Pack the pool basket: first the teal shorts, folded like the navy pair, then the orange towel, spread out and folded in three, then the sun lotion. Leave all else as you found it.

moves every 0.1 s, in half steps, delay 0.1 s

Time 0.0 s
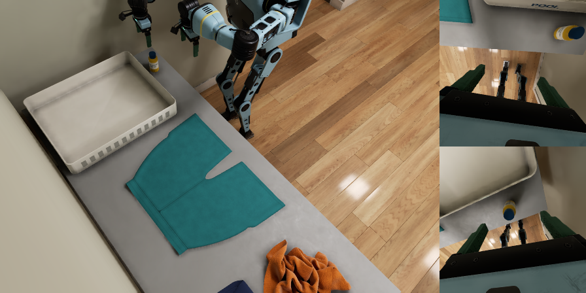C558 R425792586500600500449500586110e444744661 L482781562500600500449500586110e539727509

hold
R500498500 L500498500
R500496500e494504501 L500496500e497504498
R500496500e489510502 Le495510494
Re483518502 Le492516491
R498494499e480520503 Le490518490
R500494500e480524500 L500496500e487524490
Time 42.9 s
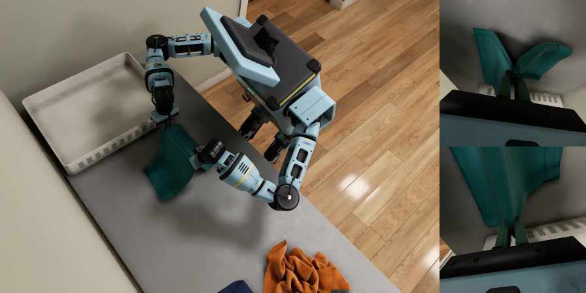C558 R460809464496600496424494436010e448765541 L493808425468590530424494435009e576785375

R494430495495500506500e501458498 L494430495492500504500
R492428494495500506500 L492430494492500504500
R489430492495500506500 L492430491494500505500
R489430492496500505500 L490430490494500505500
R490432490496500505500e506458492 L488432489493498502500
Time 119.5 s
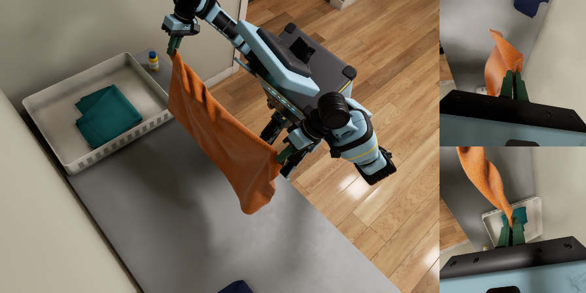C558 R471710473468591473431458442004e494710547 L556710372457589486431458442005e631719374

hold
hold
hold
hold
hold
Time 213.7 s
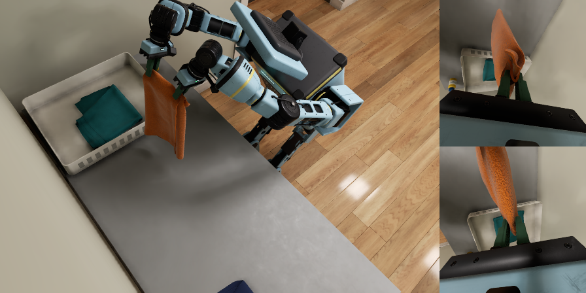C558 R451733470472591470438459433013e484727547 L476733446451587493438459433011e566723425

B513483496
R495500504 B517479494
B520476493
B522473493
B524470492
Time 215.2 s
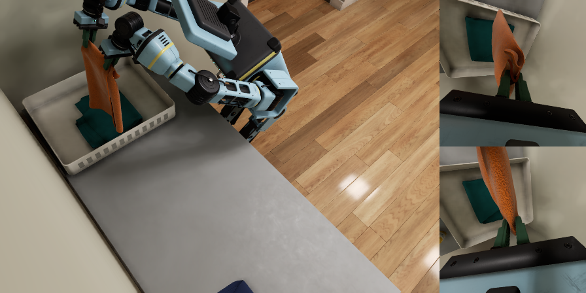C558 R386733504470591473432459439013e429727576 L409733479450587497432459438011e499723448

B520475493
B517478494
B514482495
B511487496
B507492498
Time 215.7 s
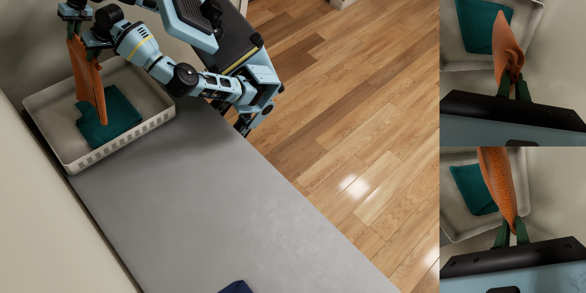C558 R372733513469591473431459440013e414727586 L394733487450587498431459440011e481723456

hold
hold
hold
hold
hold
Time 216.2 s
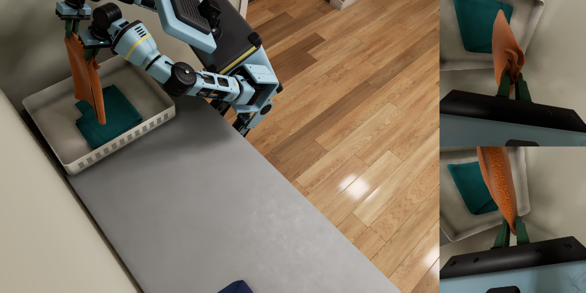C558 R370733515469591474431459440013e412727587 L392733488450587498431459440011e478723457

hold
L500500500499500502500
hold
hold
R500500500
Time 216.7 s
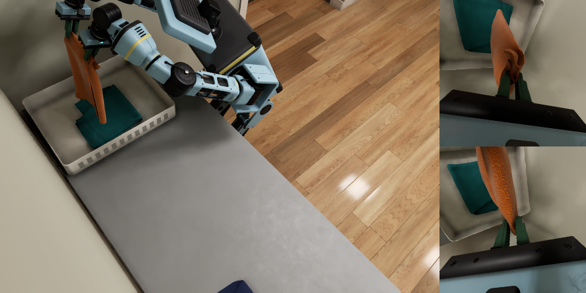C558 R369733515469591474431459440013e412727587 L392733489450586498432459440011e478723457

hold
hold
hold
hold
hold
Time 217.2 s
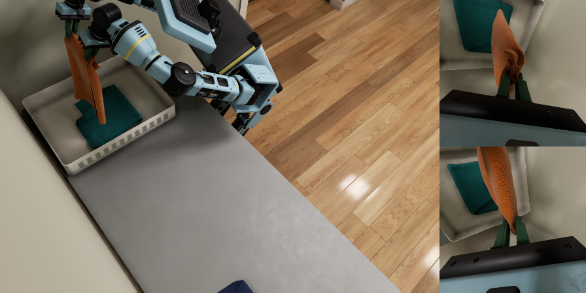C558 R369733515469591474431459440013e412727587 L392733488450586498432459440011e478723457

hold
hold
hold
hold
hold
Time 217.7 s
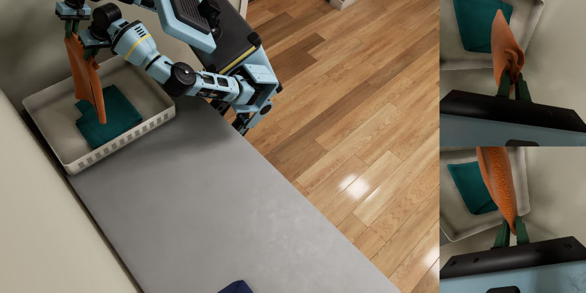C558 R369733515469591474431459440013e412727587 L392733488450586498432459440011e478723457

hold
hold
hold
hold
hold
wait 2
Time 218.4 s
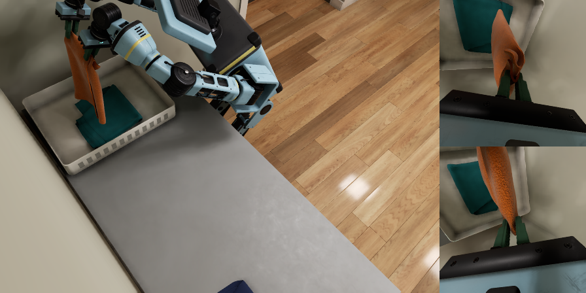C558 R369733515469591474431459440013e412727587 L392733489450586498432459440011e478723457

hold
hold
R486500492498500503500 L487498490496502502500
R470500483495500506500 L472500481494502505500
R460502477494502508500 L463502477492500507500
R457502475493502510500 L458504473491500508500
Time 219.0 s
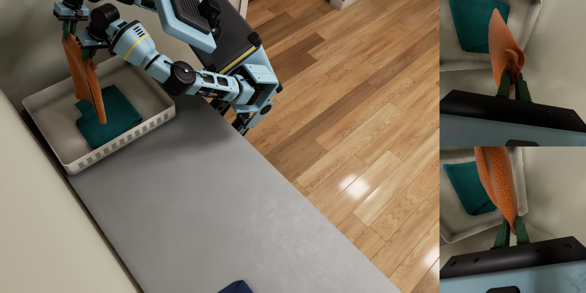C558 R366733513467590472432457441013e412727585 L389733487449586497432457441011e478723458

R455504473490502510500 L453504472489502512500
R452506471489502512500 L451506468489502512500
R451508468490500513500 L453508467490500513500
R453512467490500513500 L452512464489500514500
R455516466490502513500 L455516463488500513500
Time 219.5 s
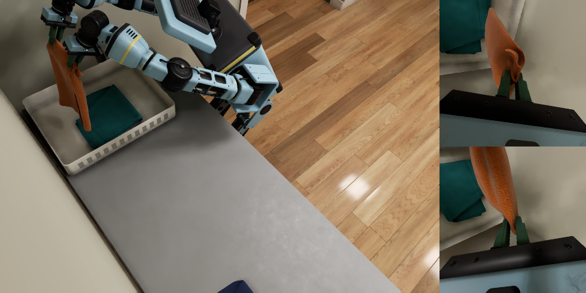C558 R355734506460585466435448445013e412729578 L378734480442581491435448445011e475725464

R457520467492502511500 L458520463489500512500
R460526470492500511500 L461526465490500510500
R465530471493500510500 L463532467491500508500
R467534475494500508500 L466534472493500510500
R471534478492500507500 L471534475493500510500
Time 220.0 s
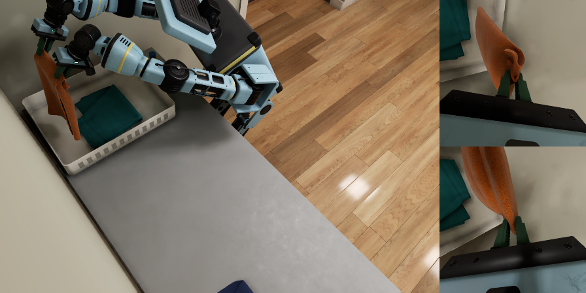C558 R343741496452578460441437450013e411734572 L365741470435574485440437450011e472730467

R477532480494500508500e493516500 L475532476494500508500
R481526486495500506500 L480526483495500506500
R490514493 L490514490
L496504495
hold
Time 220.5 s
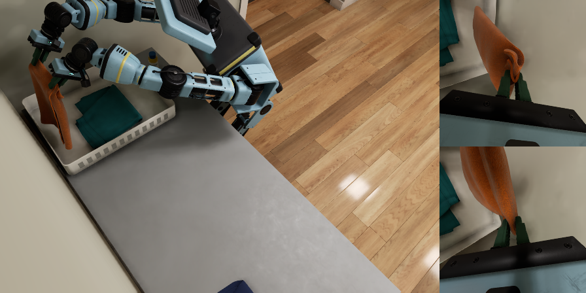C558 R337749491448574456444432452013e410739570 L359749465431570482444432453011e470736465

R499498502 L500500500
hold
hold
hold
hold
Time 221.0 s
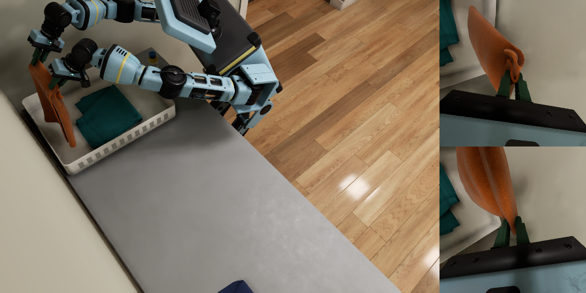C558 R337749491449574456444432452013e410738570 L359749465431570482444432453011e470736465

hold
hold
hold
hold
hold
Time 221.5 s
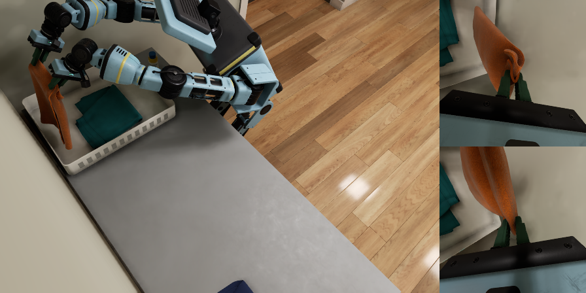C558 R337749491448574456444432452013e410738570 L359749465431570482444432453011e470736465

hold
hold
hold
hold
hold
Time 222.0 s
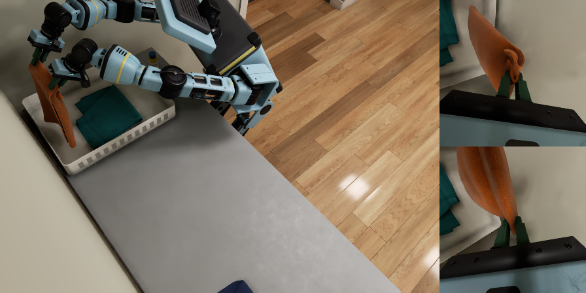C558 R337749491448574456444432452013e410738570 L359749465431570482444432453011e470736465

hold
hold
hold
hold
hold
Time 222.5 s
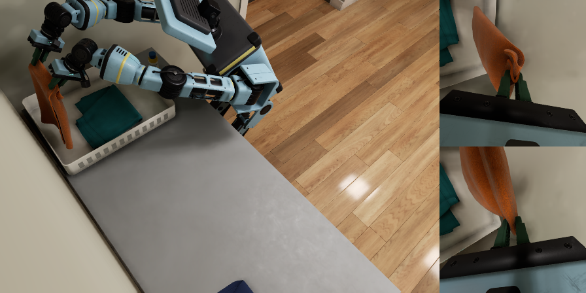C558 R337749491448574456444432452013e410738570 L359749465431570482444432453011e470736465

hold
hold
hold
hold
hold
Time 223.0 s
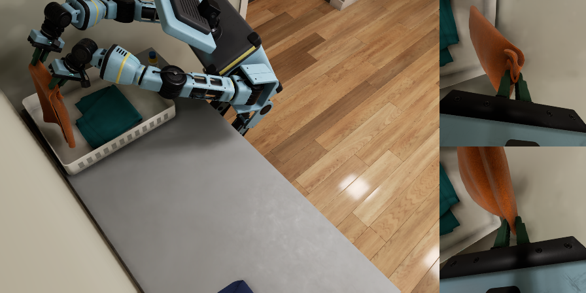C558 R337749491448574456444432452013e410738570 L359749465431570482444432453011e470736465

hold
hold
hold
hold
hold
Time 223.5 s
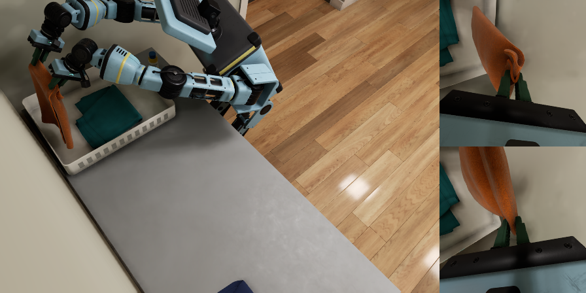C558 R337749491448574456444432452013e410738570 L359749465431570482444432453011e470736465

hold
hold
hold
hold
hold
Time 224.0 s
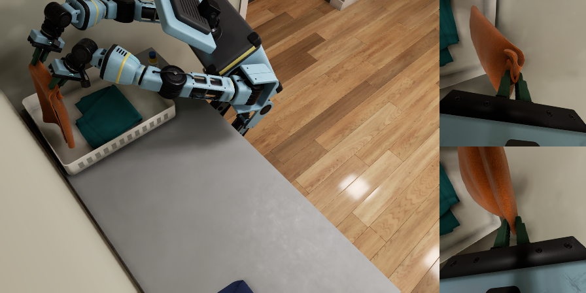C558 R337749491448574456444432452013e410738570 L359749465431570482444432453011e470736465

hold
hold
hold
hold
hold
hold
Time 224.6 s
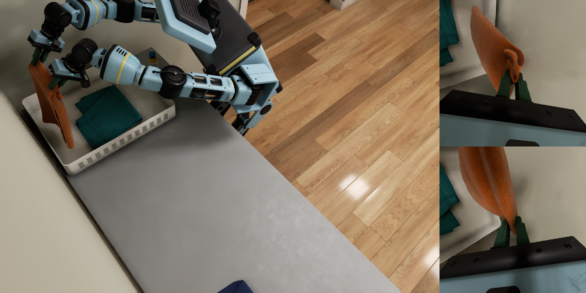C558 R337749491448574456444432452013e410738570 L359749465431570482444432453011e470736465

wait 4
R504514505501502498500 L503514502498498499500
R507530508502502497500 L506528505500498497500
R508538509502500497500 L510536507502500497500
R510542510504500495500 L511538508504500495500
R513544512506500495500 L514542511504500495500
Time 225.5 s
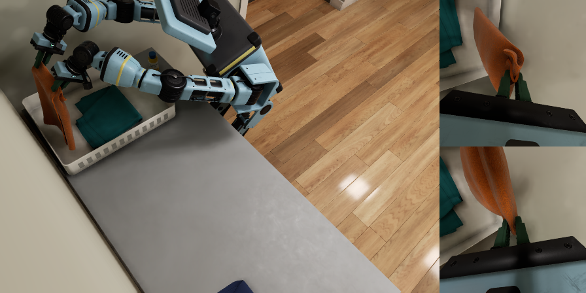C558 R338754492450575457442434452013e409741573 L361754466432571483443434451011e470738461

R516546515506500495500 L516544512504500495500
R518546516506500492500 L519546514506500492500
R521548518507500490500 L522550517507500490500
R524552521508500489500 L526550519507500490500
R527552523508500489500 L527552523508500489500
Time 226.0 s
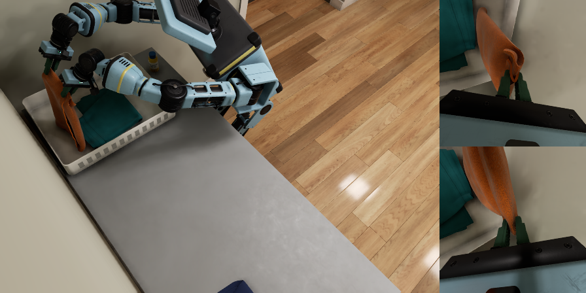C558 R342765495454580461439439449013e406747579 L365765469436576486439439449011e472743453

R531554526510500487500e494516528 L531552526511500488500
R533554530511500488500e494514528 L534554528511500488500
R534556531511500488500e494518528 L537554528510500487500
R537556531511500486500e497520530 L537556531511500486500
R537556533511500486500 L537554531511500486500
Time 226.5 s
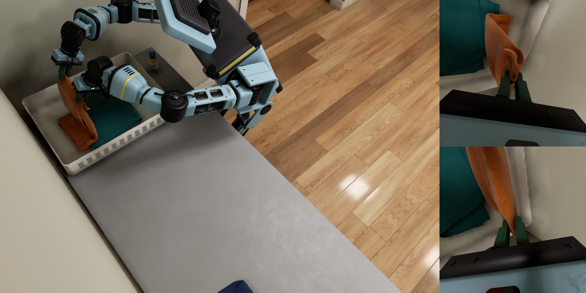C558 R350779502462587468434450444013e404752587 L373779476443582493434449444011e473749447

R539558535512500487500 L539556532511500486500
R540560533512500487500 L540558533511500486500
R540556533512500484500 L539554532512500484500
R542556534513500482500 L539554532513500482500
R541556536516500482500 L540554533517500480500
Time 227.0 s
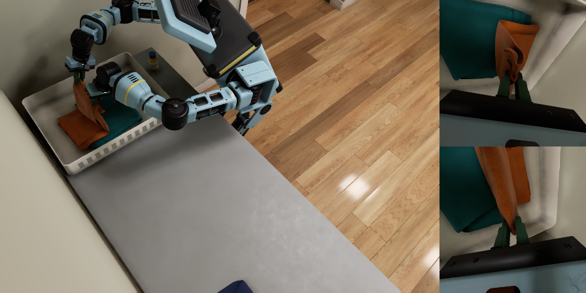C558 R362796512474594478428465439013e403758595 L384796486455589502429465439011e474756443

R540554533517500480500 L542554534517500480500
R540552533516500479500e500512510 L540552533516500479500
R539550535516500479500 L540550533514500481500
R539548535516500482500 L540546533516502482500
R540546533516500482500 L539542532516500482500
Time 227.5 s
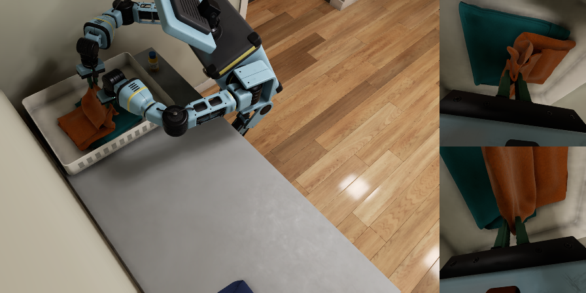C558 R373810521490599491424487436012e403763598 L395811495470594515425486436011e474765442

R539542532516500482500 L537544531514500481500
R536538532515500484500 L537540531514500481500
R536536532513500482500 L537536531516500482500
R535532529513500482500 L537532528515500484500
R534528528516500482500 L537528528513500482500
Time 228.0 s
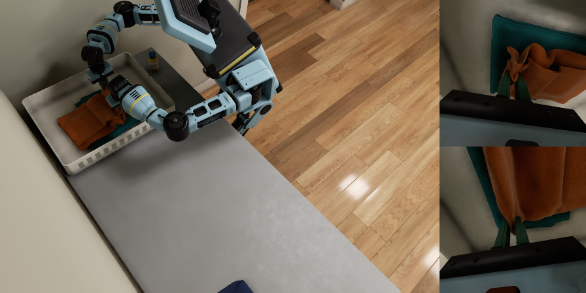C558 R383822530506600505424508436012e404768601 L405822504485595528424508435011e475774442

R531526526515500484500e502506501 L532526527513500482500
R531524526512500484500 L531524526513502482500
R527520523511500486500 L527520523512502484500
R524518521511500488500 L524518521511500488500
R513510512508500493500 L516510512508500493500
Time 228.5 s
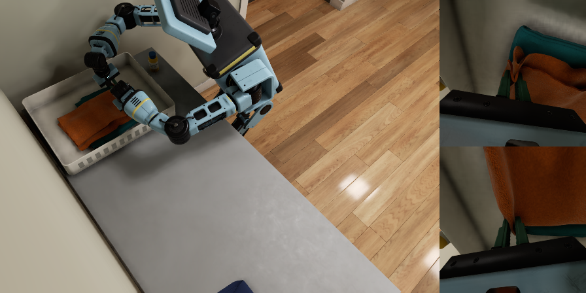C558 R392829537520596517426527438012e404771601 L414829511499592539426526438011e476781443

hold
R502500501
hold
hold
hold
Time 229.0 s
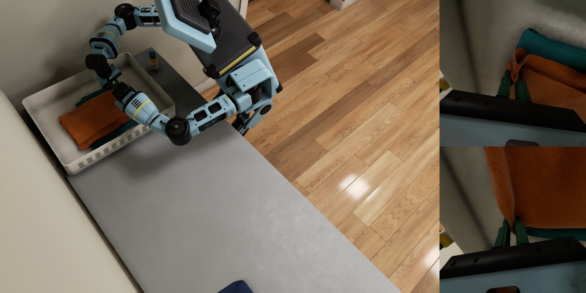C558 R394830539523595520427530439012e404772601 L416830512501591542427530438011e477783443

L502502501
R502500504 L505502504
R507500508 L510500507
R510500510 L511500508
R513500510501500498510 L513502510502500497510
R513502510501500498504 L514502511502500497506
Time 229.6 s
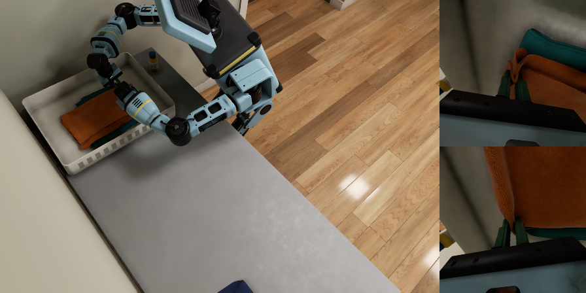C558 R395830540523595520427530439012e404772603 L417830514501591542427530438016e477783442

R513502510 L513502510
R512502511 L512502511500500500497
R512502511 L512502511
hold
hold
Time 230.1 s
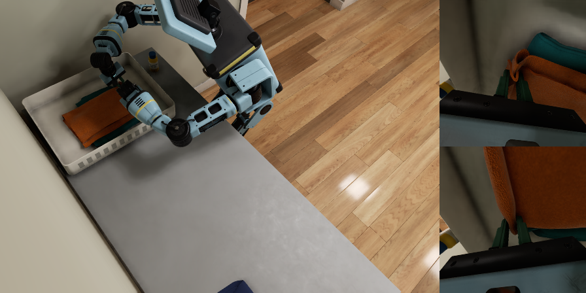C558 R398830543524595520427531439018e405773606 L421830516502590543427531439015e478784442

L500500500
hold
R502500501500500500505 L502500501500500500507
R503500502 L503500502
R505500504 L505500504500500500507
R508500506 L506502505
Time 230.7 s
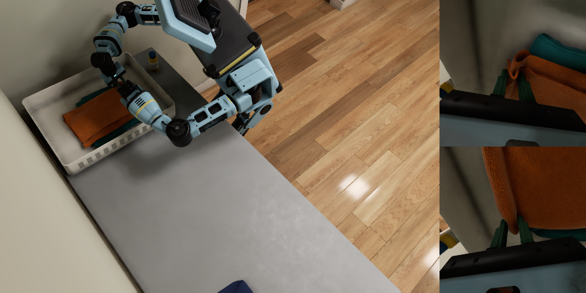C558 R399830543524595520427531439023e405773607 L421830517502590543427531439022e478784442

R510502507500500500505 L510502507500500500503
R510502510 L512502511
R512502511 L512502511
R514502511 L514502511
R514504511 L513502510
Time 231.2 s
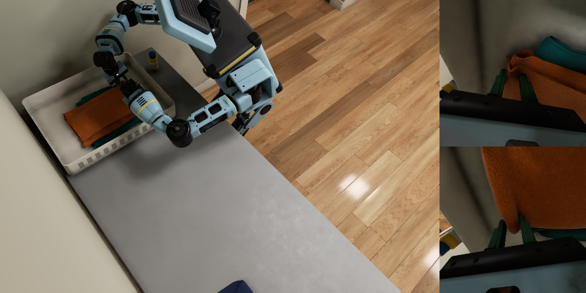C558 R401831545523595520427531439028e405773609 L423831519502590543427531438028e478784442

L508502506
R503500502
hold
hold
R503500502500500500512 L501496498499506502500
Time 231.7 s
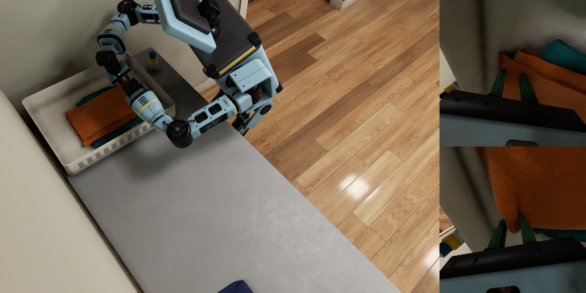C558 R403831547523595520427531439028e406773611 L425831520502590543427531439028e478785441

R504498505500500500526 L501490498498514503503
R505496506 L501488498496518505500
R506496505500500500523 L501488498495518506504
R506496505 L502488497495520506500
R505494504 L504488495497522508506
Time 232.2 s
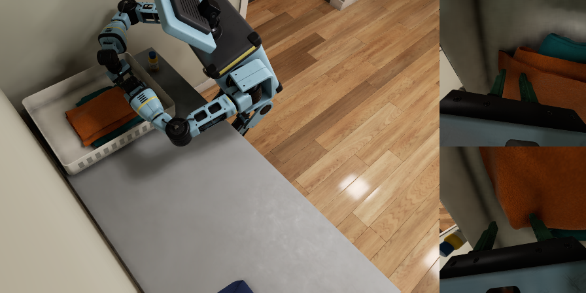C558 R404830548523595520427531439066e406773612 L426829520504592539418526448028e477783442

R502492501 L504490495497524508500
R500492500 L504494495496526509500
R500492500 L504498495493528510500
R500492500 L504502495493530510503
R498494499e498490499 L502502494494532511500
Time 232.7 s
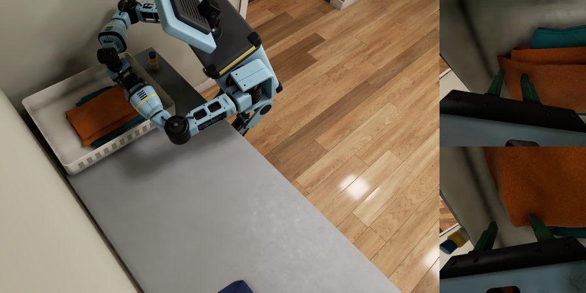C558 R405828548523595520427531439066e406772613 L427827518505594534406516469037e476780442

R500494497 L503500492494532511500
R500492497 L503500492493532512500
R500492497 L502500494493534512503
R498492499 L500502493494534511500
R498490499 L502502491493534510500
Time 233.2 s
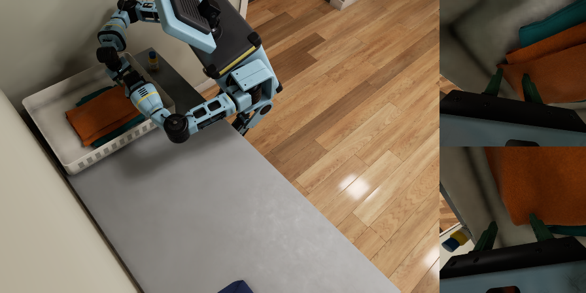C558 R405827548523595520427531439066e406771613 L427827517504596527400506496040e476778443

R498490499 L503502490492534511500
R500490497 L503500492493536512500
R500490497 L502502494493534512500
R498490496 L500502493494532511504
R497490498 L502502491494532511500
